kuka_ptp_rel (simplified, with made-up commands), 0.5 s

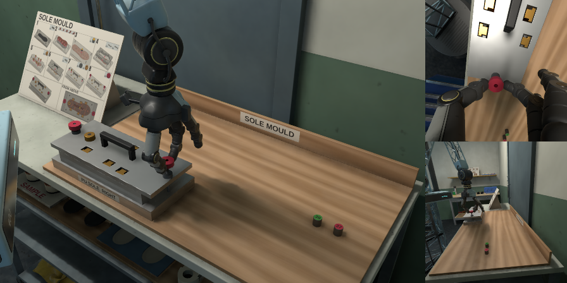R joints -34 25 -12 135 17 20 -38, 475 180 137, 1 1 -100, 71 71 2, 26, tips 0 -26 175, 30 95 177, 0 23 177, -30 95 176. Torso joints 599. Base. Camera 314 -640 729, 26 79 -55, 95 -32 0

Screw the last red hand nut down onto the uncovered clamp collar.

PTP_REL {A1 0.88, A2 1.26, A3 0.97, A4 -0.05, A5 0.56, A6 -1.25, A7 -0.54}
GRIP(11.9)
